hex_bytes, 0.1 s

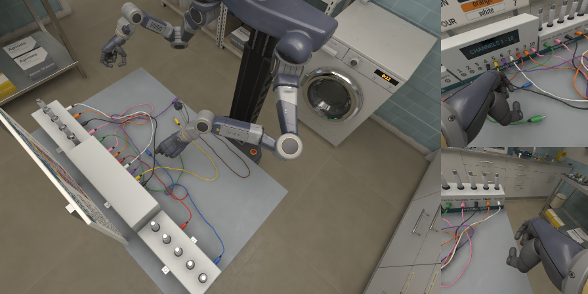R -382 853 833, 10 90 -42, -98 1 -21, 10, tips 17 29 107, 17 65 108, 7 44 74, -10 41 66, -21 39 60. L -135 914 482, -30 91 30, 71 0 71, 14, tips 17 -27 107, 17 -67 108, 6 -44 74, -10 -40 66, -21 -39 60. Base. Camera 982, 9 88 47, 100 -10 0

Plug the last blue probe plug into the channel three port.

8057FE801800800800E498008008008008008008008008008008008008008008007FC7FF7FF800800800DBE8008008008008008008008008008008008008008008007EB78E801
